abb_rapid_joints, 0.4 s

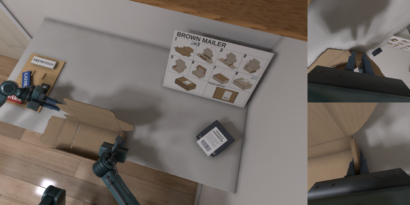R joints 76 48 -79 108 52 -73 58, 556 -187 828, 57 5 -82, 9 -100 0, 9. L joints 68 36 -58 61 117 -74 57, 604 152 858, 9 -82 -57, 64 -39 67, 20. Torso joints 260. Base. Camera 451 -385 1792, 33 12 -93, 36 -93 0
T_ROB_R: MoveAbsJ [75.7,47.7,-79.0,108.1,52.1,-73.1,57.8], vmax, fine, tool0;
T_ROB_R: g_MoveTo 9.1;
T_ROB_L: MoveAbsJ [68.1,36.3,-58.1,61.0,116.8,-73.9,56.5], vmax, fine, tool0;
T_ROB_L: g_MoveTo 19.5;
Set_torso [260.4];
Set_base [0.0,0.0,0.0];

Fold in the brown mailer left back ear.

T_ROB_R: MoveAbsJ [75.4,47.8,-79.1,108.0,51.7,-72.9,58.2], vmax, fine, tool0;
T_ROB_R: g_MoveTo 6.4;
T_ROB_L: MoveAbsJ [67.0,36.1,-60.5,72.8,105.3,-63.2,40.4], vmax, fine, tool0;
Set_base [-0.1,0.0,0.0];
